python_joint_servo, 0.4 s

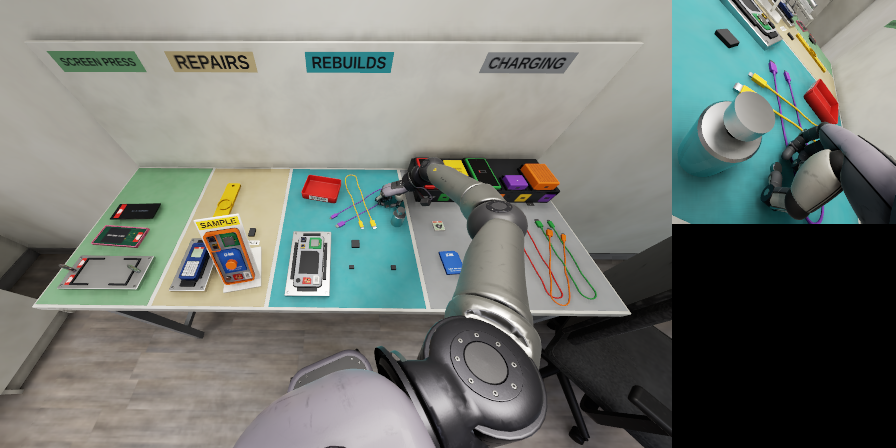R joints 75 58 79 47 141 60 91, 535 -381 4, 0 0 -100, 53 85 0, 10, tips 15 24 91, 15 55 92, 5 37 62, -8 34 55. Torso joints 805. Base. Head -21 55. Camera 119 -28 627, 54 -20 -82, -35 -94 0
arm.servo_j([1.313, 1.020, 1.380, 0.829, 2.464, 1.053, 1.597])
arm.gripper.move(0.010)
arm.move_thumb(0.015, 0.024, 0.091)
arm.move_index(0.015, 0.055, 0.092)
arm.move_middle(0.005, 0.037, 0.062)
arm.move_ring(-0.008, 0.034, 0.055)
torso.move(0.805)
base.move(0.000, 0.000, 0.000)
head.move(-0.362, 0.958)

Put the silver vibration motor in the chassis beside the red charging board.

arm.servo_j([1.303, 1.015, 1.381, 0.819, 2.469, 1.049, 1.588])
arm.gripper.move(0.009)
arm.move_thumb(0.014, 0.025, 0.091)
arm.move_index(0.015, 0.053, 0.092)
arm.move_middle(0.005, 0.037, 0.061)
